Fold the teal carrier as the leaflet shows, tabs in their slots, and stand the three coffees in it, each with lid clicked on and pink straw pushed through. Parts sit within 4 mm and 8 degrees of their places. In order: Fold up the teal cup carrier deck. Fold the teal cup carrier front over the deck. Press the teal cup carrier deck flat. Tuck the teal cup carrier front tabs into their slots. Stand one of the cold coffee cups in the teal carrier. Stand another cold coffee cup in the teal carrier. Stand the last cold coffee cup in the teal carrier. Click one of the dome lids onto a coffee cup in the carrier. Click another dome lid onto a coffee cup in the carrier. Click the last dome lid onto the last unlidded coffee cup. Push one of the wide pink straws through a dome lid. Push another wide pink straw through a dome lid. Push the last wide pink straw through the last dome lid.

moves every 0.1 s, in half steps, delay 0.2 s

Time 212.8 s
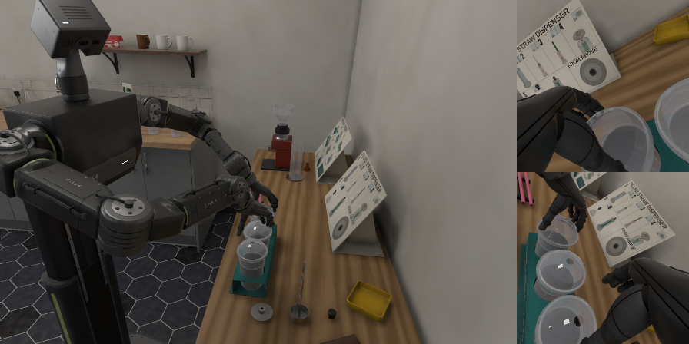C525 R498644456495600504578501562081t513488603i518587605m503591605r489591602l477588586e437590380 L506661507503599487401501486076t513506605i518417605m503416605r489421602l477422590e438599569

hold
hold
hold
L496498498
L496502498
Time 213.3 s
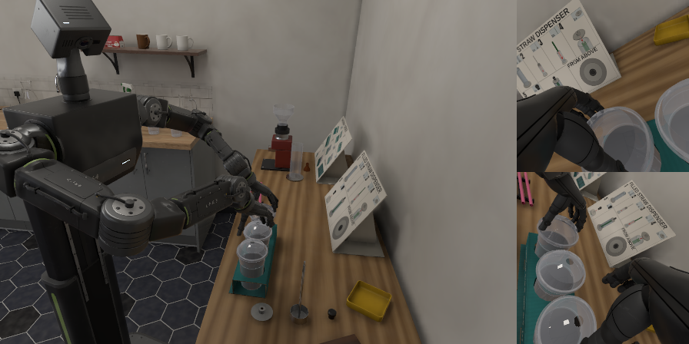C525 R498644456495600504578501562081t513488603i518587605m503591605r489591602l477588586e437590380 L507661507503599487401501486076t513506605i518417605m503416605r489421602l477422590e438599569

L496504498
L496504498t499484502
L496502498
L496502498
hold
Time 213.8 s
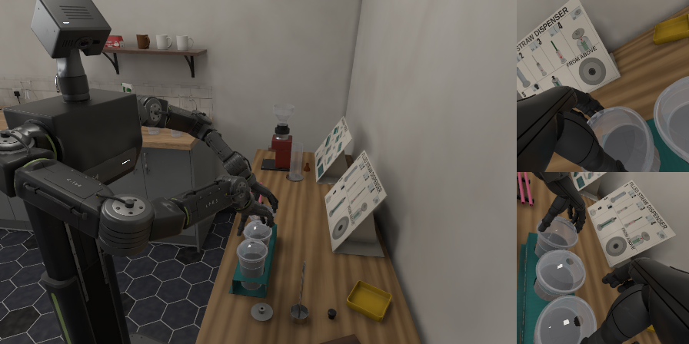C525 R498644456495600504578501562081t513488603i518587605m503591605r489591602l477588586e437590380 L507662507502599487401501486076t512505605i518417605m503416605r489421602l477422590e438600569

L496500500
hold
hold
hold
R498496486501498498500 Lt500492502i500506501m500501500r500502500l500499500
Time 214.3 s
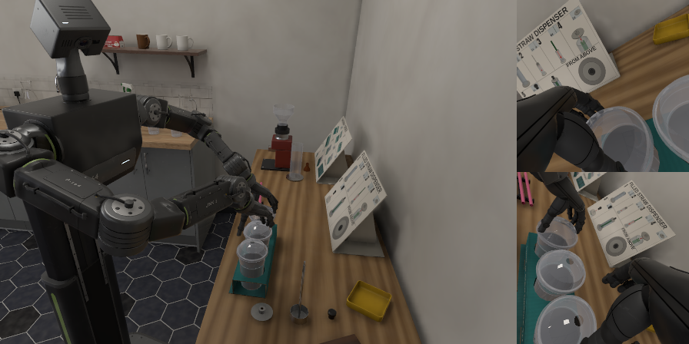C525 R498644456495600504578501562081t513488603i518587605m503591605r489591602l477588586e437590380 L506662507503599487401501486077t512506605i518417605m503416605r489421602l477422590e438600569

R498492469504496495500 Lt500499500i499500500m500500501r500500501l500499500
R500484441508494492500 L496492498t500501500i500499500m500499500r500499500
R501480419513492490500 L496480498t500501500i500498500m500498500r500498500l500499499
R500476400516490489500 L496462498t500502499i500498500m500498499r500498500l500498499
R503476390516488488500 L496448498t500503499i500496500m500496500r500495500l500495498
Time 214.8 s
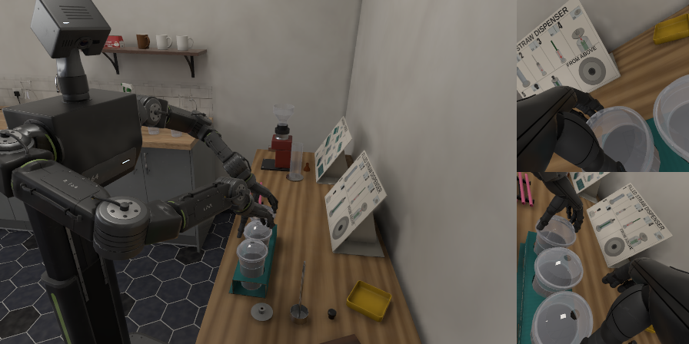C525 R498643452497600506577498564081t513488603i518587605m503591605r489591602l477588586e435590376 L506662507503599487401501486079t513507604i518416605m503415605r489420602l477421590e438600569

R502474385516486488500 L496438498t500504499i500495499m500495500r500492500l499490495
R502474385516486488500e445500432 L498438499m500496500r500492500l499492496
R503474390516488488500 L498448499r500494500l499495497
R504476397516490488500 L498460499l499496498
R502482416513492490500 Ll499496498
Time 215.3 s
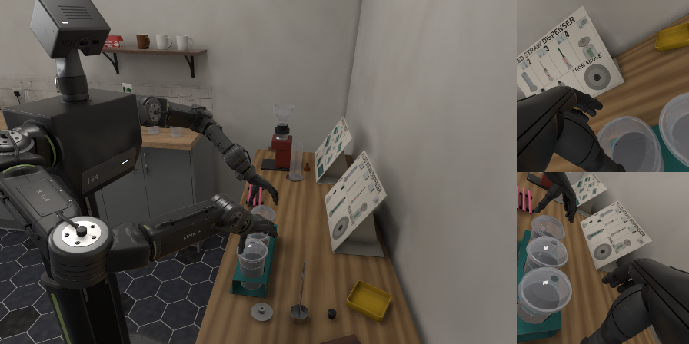C525 R500638430505598517570484569081t513488603i518587605m503591605r489591602l477588586e424591360 L506652507503599487401501485081t512511603i518410604m503410605r489412602l477415587e439593571

R501486439510492493500
R497492466504496495500 L497496501
hold
L497498501
hold
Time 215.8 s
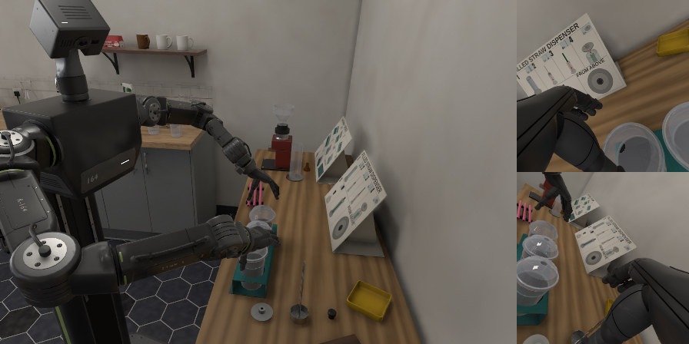C525 R501635414510596526565473572081t513488603i518587605m503591605r489591602l477588586e416593353 L506647507503599488401501486081t512512603i518409604m503409605r489409602l476411585e440590572

hold
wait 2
Lt500499500i500501500r500507501l500501501
Li501501500m501501500r501533497l501518506
Li502501500m502501500r502554475l504544499
Lr502546458l506553476
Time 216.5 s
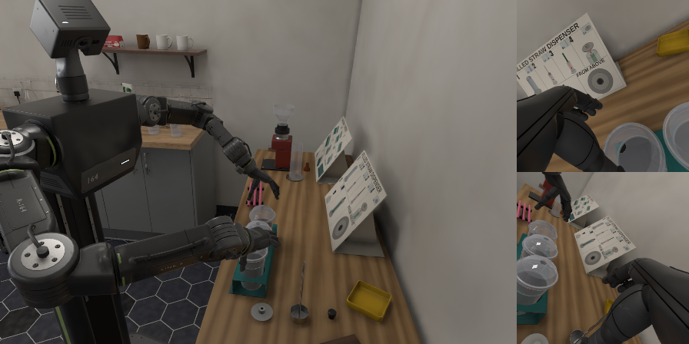C525 R501635414511596526565473572081t513488603i518587605m503591605r489591602l477588586e416593352 L506647507503599487401501486081t512512603i518410604m503409605r489411602l476411585e440590572

Lr502523461l505536462
Lr501504477l502512468
Ll500501486
Lr500499497l500499496
Lr500500499l500499497
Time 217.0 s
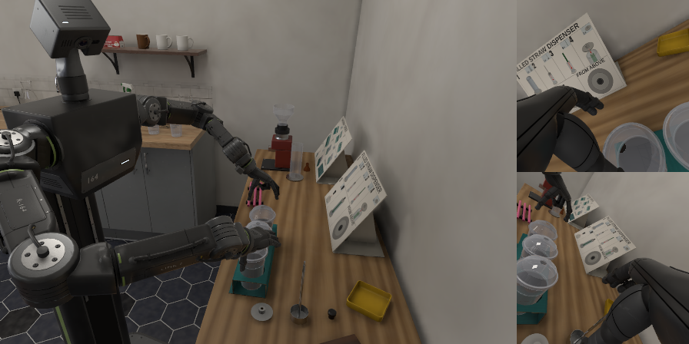C525 R501635414511596526565473572081t513488603i518587605m503591605r489591602l477588586e416593352 L506647507503599487401501486081t512511603i520411604m505410605r492467559l482468556e440590572

Lt500498501i500501501m500501500r500500499
L505498504502500501500t500488502i500511502m500507501
L518498514505502504500t500483501i500516501m500512500
L541498531512506507500t500486501m500512500
L564498548519508513500t500490500i500509500m500511500
L578498565524512515500t500489500i500511500m500512500
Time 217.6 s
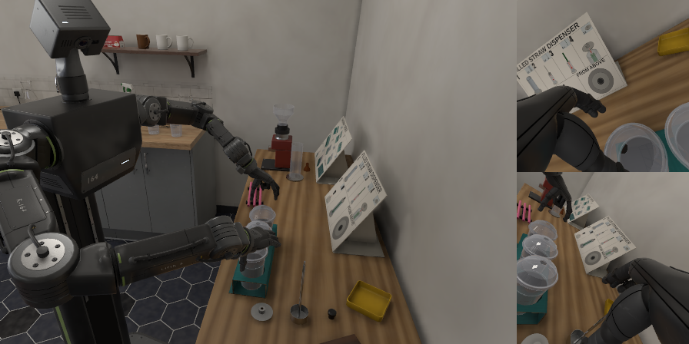C525 R501635414511596526565473572081t513488603i518587605m503591605r489591602l477588586e416593352 L508647508502599488401500486069t512501605i520421606m505417605r492466555l482467550e440590571

L580498581527512518500t500487500i500512500m500512500
L565498596527514518500t500489500i500511500m500512500
R496498498 L544498609529514519500t500490500i500505500m500512500
L525500618530514517500t500497500i500506500m500507500
L510506620531514518500t500496500i500505500m500505500
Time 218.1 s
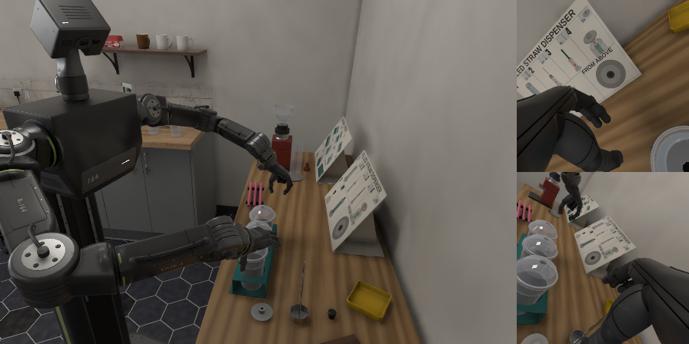C525 R501635414511596526565473572081t513488603i518587605m503591605r489591602l477588586e416593352 L522648522490599504401490493033t512483605i520439605m505435605r492466555l482467550e445593568

R496498498 L498522615531514518500t501497499i500503499m500501499
L485544603531514520500t501491498i499504499m500504499r500500499l500500499
L475566592531514520500t500499500i500501500m500501500r500499500l501500500
L465584581529514519500t500495499i500504500m500503500r500500499l500500499
L459594574529514519500t500503501i500499501m500499501r500500501l500500501
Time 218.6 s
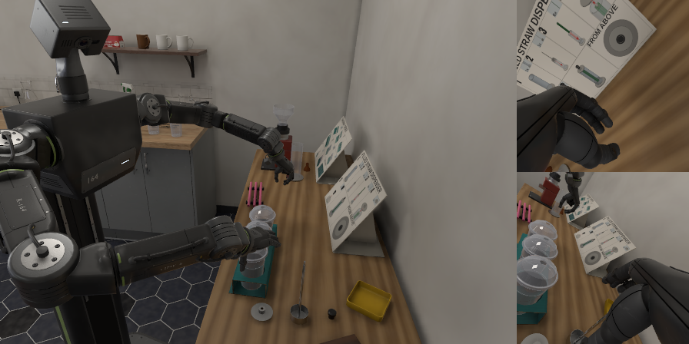C525 R501634414511596526565473572081t513488603i518587605m503591605r489591602l477588586e416593352 L525651547478594527403477500018t513475604i520445605m505444605r492466555l482467550e446589569

L456600570529514519500i500499500m500500501
L457600568530512517500
L458596567530512517500
L462582556524512515500m500500499
L471562542519510513500
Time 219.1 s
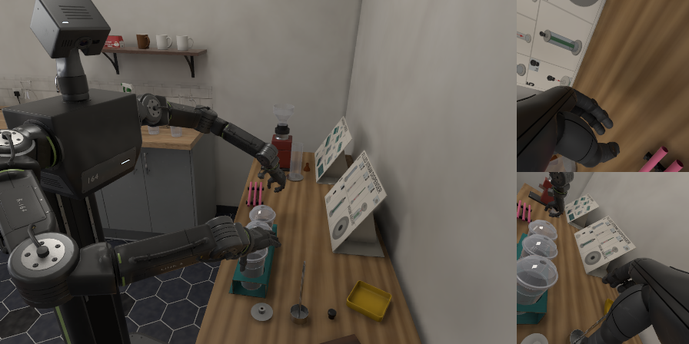C525 R501634414511596526565473572081t513488603i518587605m503591605r489591602l477588586e416593352 L517670564468582548407462503017t513475605i520446605m505445606r492466556l482467550e445595567

L481538524512506507500
L489518510
hold
hold
L496498498
